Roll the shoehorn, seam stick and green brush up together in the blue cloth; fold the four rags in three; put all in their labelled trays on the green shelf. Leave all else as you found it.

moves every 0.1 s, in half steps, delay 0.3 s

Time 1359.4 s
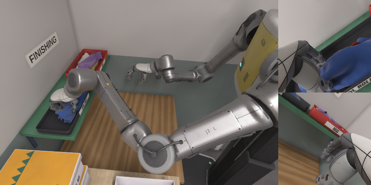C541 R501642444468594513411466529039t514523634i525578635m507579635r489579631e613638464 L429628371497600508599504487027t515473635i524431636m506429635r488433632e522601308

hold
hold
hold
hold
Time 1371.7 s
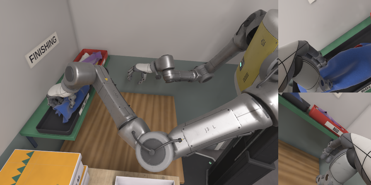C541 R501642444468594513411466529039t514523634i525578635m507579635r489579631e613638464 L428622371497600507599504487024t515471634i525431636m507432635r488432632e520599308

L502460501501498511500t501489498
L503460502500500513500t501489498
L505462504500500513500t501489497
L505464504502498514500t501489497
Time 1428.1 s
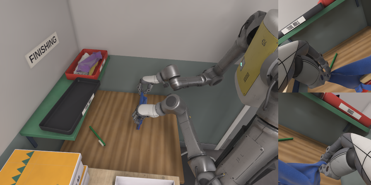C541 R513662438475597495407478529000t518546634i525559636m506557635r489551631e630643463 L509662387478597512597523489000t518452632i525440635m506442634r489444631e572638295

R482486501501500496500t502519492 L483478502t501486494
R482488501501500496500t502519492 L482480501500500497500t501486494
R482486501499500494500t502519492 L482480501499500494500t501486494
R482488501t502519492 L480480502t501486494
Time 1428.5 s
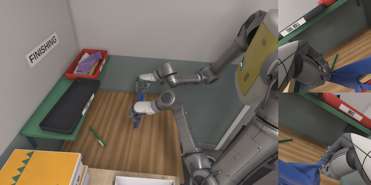C541 R509659438478597494406481529000t518546634i525559636m506557635r489551631e624641464 L505658388482598512597519489000t518452632i525440635m506442634r489444631e567636297

R480488502500500497500t502519492 L480478502500500497500t501486494
R480490502499500494500t502519492 L479480501499500494500t501486494
R483490502t502519492 L483482502t501486494
Rt502519492 Lt501486494
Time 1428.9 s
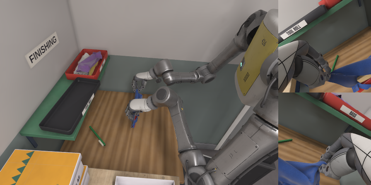C541 R505657438481598494406484529000t518546634i525559636m506557635r489551631e617640464 L501654388485598512598516488000t518452632i525440635m506442634r489444631e563635299

Rt502519492 Lt501486494
Rt502519492 Lt501486494
Rt502519492 Lt501486494
Rt502519492 Lt501486494
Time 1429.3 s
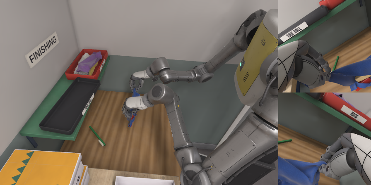C541 R502656439484598494405486529000t518546634i525559636m506557635r489551631e613638464 L498652388487599511598514488000t518452632i525440635m506442634r489444631e559634301

Rt502519492 Lt501486494
Rt502519492 Lt501486494
Rt502519492 Lt501486494
Rt502519492 Lt501486494
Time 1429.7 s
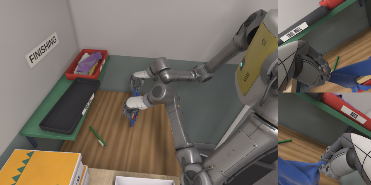C541 R502656439484598494405486529000t518546634i525559636m506557635r489551631e613638464 L498652388487599511598514488000t518452632i525440635m506442634r489444631e559634301

Rt502519492 Lt501486494
Rt502519492 Lt501486494
Rt502519492 Lt501486494
Rt502519492 Lt501486494
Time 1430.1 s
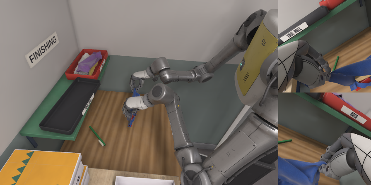C541 R502656439484598494405486529000t518546634i525559636m506557635r489551631e613638464 L498652388487598511598514488000t518452632i525440635m506442634r489444631e559634301

Rt502519492 Lt501486494
Rt502519492 Lt501486494
Rt502519492 Lt501486494
Rt502519492 Lt501486494
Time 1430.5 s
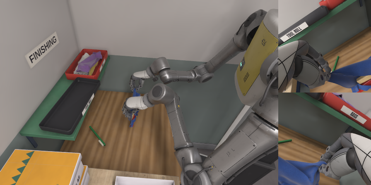C541 R502656439484598494405486529000t518546634i525559636m506557635r489551631e613638464 L498652388487599511598514488000t518452632i525440635m506442634r489444631e559634301

Rt502519492 Lt501486494
Rt502519492 Lt501486494
Rt502519492 Lt501486494
Rt502519492 Lt501486494
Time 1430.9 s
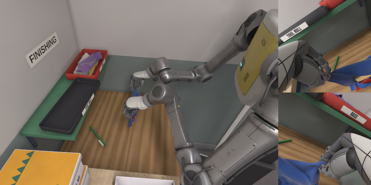C541 R502656439484598494405486529000t518546634i525559636m506557635r489551631e613638464 L498652388487599511598514488000t518452632i525440635m506442634r489444631e559634301

Rt502519492 Lt501486494
Rt502519492 Lt501486494
Rt502519492 Lt501486494
Rt502519492 Lt501486494
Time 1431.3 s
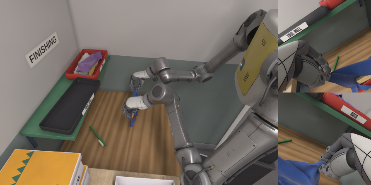C541 R502656439484598494405486529000t518546634i525559636m506557635r489551631e613638464 L498652388487598511598514488000t518452632i525440635m506442634r489444631e559634301

Rt502519492 Lt501486494
Rt502519492 Lt501486494
Rt502519492 Lt501486494
Rt502519492 Lt501486494
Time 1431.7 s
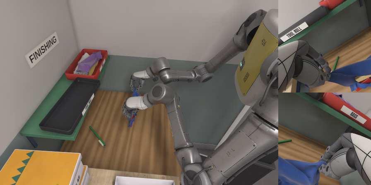C541 R502656439484598494405486529000t518546634i525559636m506557635r489551631e613638464 L498652388487599511598514488000t518452632i525440635m506442634r489444631e559634301

Rt502519492 Lt501486494
Rt502519492 Lt501486494
Rt502519492 Lt501486494
Rt502519492 Lt501486494
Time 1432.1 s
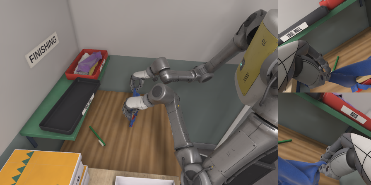C541 R502656439484598494405486529000t518546634i525559636m506557635r489551631e613638464 L498652388487599511598514488000t518452632i525440635m506442634r489444631e559634301

Rt502519492 Lt501486494
Rt502519492 Lt501486494
Rt502519492 Lt501486494
R506500499t502519492 L506500499t501486494
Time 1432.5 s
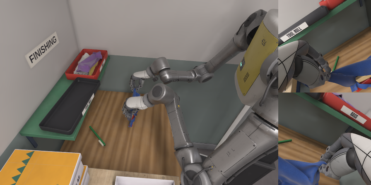C541 R502656439484598494405486529000t518546634i525559636m506557635r489551631e613638464 L498652388487599511598514488000t518452632i525440635m506442634r489444631e559634301

R524508499500502500500t502519492 L522506497t501486494e508502493
R541516497500504500500t502519492 L541514497t501486494e520508490
R552518495500504500500t502519492 L549518496t501486494e529512490
R552518495500504500500t502519492 L549520496t501486494e532512492
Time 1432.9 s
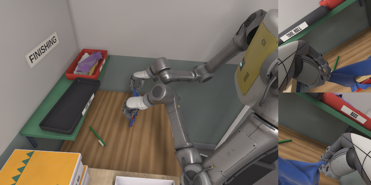C541 R502656439484598494405486529000t518546634i525559636m506557635r489551631e613638464 L498652388487599511598514488000t518452632i525440635m506442634r489444631e560634301

R549520496500504500500t502519492 L548520497t501486494e530512491
R547520496t502519492 L547518496t501486494
R547518496498504499500t502519492 L547518496t501486494
R547516496t502519492 L545516498t501486494
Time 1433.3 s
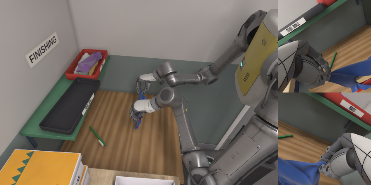C541 R511660438483598494406486532000t518546634i525559636m506557635r489551631e622641463 L507655387487598512598514489000t518452632i525440635m506442634r489444631e565636298

R547516496500504500500t502519492e542506498 L547518496t501486494
R547516496500504500500t502519492e544504499 L547516496t501486494
R548516494498504499500t502519492 L547514496t501486494
R549514496498504499500t502519492 L549514496500500497500t501486494
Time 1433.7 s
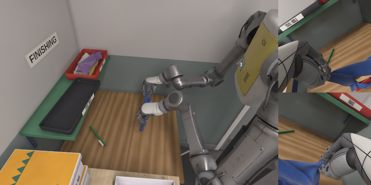C541 R522664437483598494407486534000t518546634i525559636m506557635r489551631e632644461 L517660387487598512598514489000t518452632i525440635m506442634r489444631e572638297

R552514495500504497500t502519492 L552514495t501486494e529506492
R554514497t502519492 L554514497500500497500t501486494e527504491
R552514495500504497500t502519492 L552514495500500497500t501486494
R549514496t502519492 L549514496t501486494
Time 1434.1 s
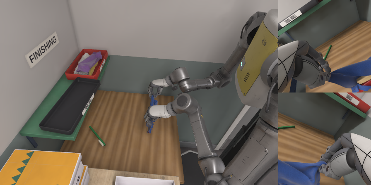C541 R531667436483598494408487537000t518546634i525559636m506557635r489551631e642644460 L526663386487599512598514489000t518452632i525440635m506442634r489444631e580640295

R545512495498504499500t502519492 L544512496500500497500t501486494
R538512497498504499500t502519492 L538512497t501486494
R527514498500504497500t502519492 L528512497t501486494
R517514498t502519492 L520514498500500497500t501486494
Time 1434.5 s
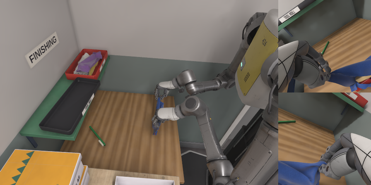C541 R542671435485599494409488539000t518546634i525559636m506557635r489551631e652644458 L538666385489599511599512489000t518452632i525440635m506442634r489444631e587641293

R508514496500502497500t502519492e504500501 L508514499t501486494
R504514498t502519492 L503514500t501486494
R502514501t502519492 L501514498t501486494
R502514501t502519492 L501514498t501486494e495498493
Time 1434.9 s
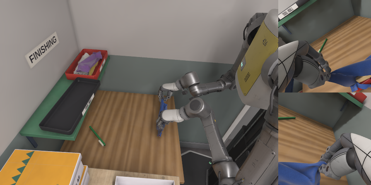C541 R547674435486599494410490542000t518546634i525559636m506557635r489551631e658644456 L543669384491599511599510489000t518452632i525440635m506442634r489444631e592642292

R503514500t502519492 L501514498t501486494
R501514498t502519492 L500516500t501486494
R496516499500498503500t502519492 L496518499t501486494
R490516500500496503500t502519492 L489518501499500502500t501486494
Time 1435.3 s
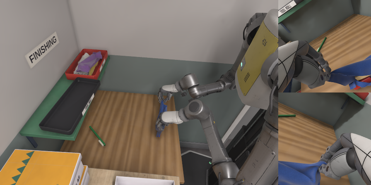C541 R547677435487599494410491542000t518546634i525559636m506557635r489551631e659644456 L543672384491599511599510489000t518452632i525440635m506442634r489444631e592641292

R483518502500496500500t502519492 L478520503t501486494
R475518503500496500500t502519492 L468522502t501486494
R469520504500494500500t502519492 L462522503t501486494
R468520502t502519492 L462522503t501486494e471496505
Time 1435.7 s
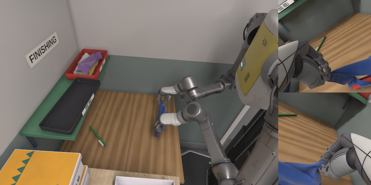C541 R546681435486599494409490540000t518546634i525559636m506557635r489551631e659644457 L541677385490599511599511489000t518452632i525440635m506442634r489444631e591641291

R469518501502496501500t502519492 L463522501497500500500t501486494
R472518501502496501500t502519492 L464522500t501486494
R475518503500494500500t502519492 L468522502t501486494
R476518504t502519492e473498515 L470524502t501486494
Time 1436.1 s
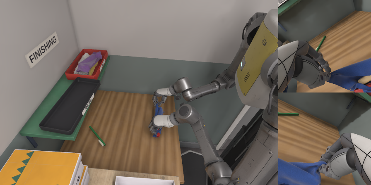C541 R539685436487599494408490538000t518546634i525559636m506557635r489551631e653645458 L533682385491599510599511489000t518452632i525440635m506442634r489444631e587641292

R478520503500496500500t502519492 L472524503t501486494
R476520501502496501500t502519492 L473524502t501486494
R477520500502496501500t502519492 L473524502t501486494
R479518501499496502500t502519492 L473524502t501486494
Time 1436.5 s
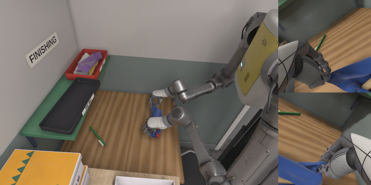C541 R534689436487599494407490535000t518546634i525559636m506557635r489551631e647645459 L526686386491599509599510488000t518452632i525440635m506442634r489444631e583641294

R479518501499496502500t502519492 L473524502t501486494e479496507
R479518504500496500500t502519492 L474524500t501486494
R480518502t502519492 L474524500t501486494
R482520501500498500500t502519492 L476524501t501486494
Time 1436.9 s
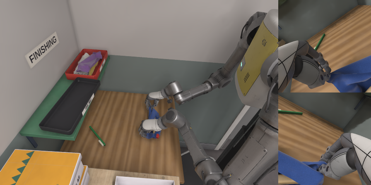C541 R529694436487599494406490532000t518546634i525559636m506557635r489551631e643645460 L520692386491599509599510488000t518452632i525440635m506442634r489444631e580640296

R482518501502496501500t502519492 L479522501t501486494
R482518501t502519492 L480522500t501486494
R483518502t502519492 L479522501t501486494
R483518502500498500500t502519492 L480522502t501486494
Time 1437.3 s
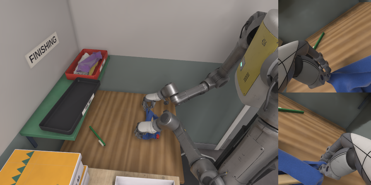C541 R524698437488599494405490530000t518546634i525559636m506557635r489551631e638644460 L514698387491599509599510488000t518452632i525440635m506442634r489444631e577640297

R483518502t502519492 L480520502499500502500t501486494
R484518500499498502500t502519492 L483520502t501486494
R486518502499498502500t502519492 L484520500t501486494e484498513
R489516501502498501500t502519492 L486518502t501486494
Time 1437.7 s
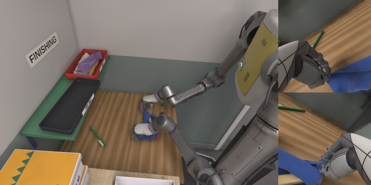C541 R519703437488599494404490527000t518546634i525559636m506557635r489551631e634644459 L509703387491599509599510488000t518452632i525440635m506442634r489444631e575640300

R493510499502498501500t502519492 L490510500t501486494
Rt502519492 L498502499498500499500t501486494
Rt502519492 Lt501486494
Rt502519492 L503498500t501486494
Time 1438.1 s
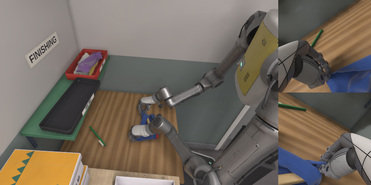C541 R516707437487599494404489526000t518546634i525559636m506557635r489551631e631644458 L505708388490599508599511488000t518452632i525440635m506442634r489444631e572640302

R502498501t502518492m500494497 Lt501486495i498510496
R499500502t500509495i499493496m500499498r500505500 L498502499t500494498i499505498m500499500r500496500
R496504502t499495500i500503499m500507500r500512500 L497504500t498507501i499497500m501493501r500490500
R496504502t498486501i500510500m500512500r500515501 L496504502t497516502i500492500m501489501r500491499
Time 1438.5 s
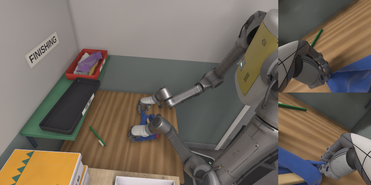C541 R516707437487599494404489526000t518546634i525559636m506557635r489551631e630644458 L505708387491599508599510488000t518452632i525440635m506442634r489444631e572640303

Rt497484502i500511500m500512501r500509499 L496500502t497517502i500491500r500490500
R499500502t498489501i500508500m500506500r500508500 L497498500
R499498502t500499500i500499500m500499500r500502500 L498496499t500502500i500499500m499500500r500498500
R499488504t500499500i500501500m500501500r500504500 L498490499t500502500i500498500m500498500r500497500
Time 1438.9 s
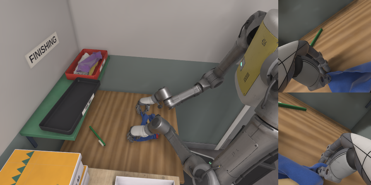C541 R515708438487599494404489526012t516538634i525565635m506566635r489565632e629644458 L504709388491599508599510488012t516462634i525434635m507433635r489435631e572640303

R501478506t499496500i500504500m500504500r500506500 L498480499t499504500i500496500m500496500r500495500
R501466508e497494523 L500466497
R501458508 L501458496
R501456508 L501458496m500499500
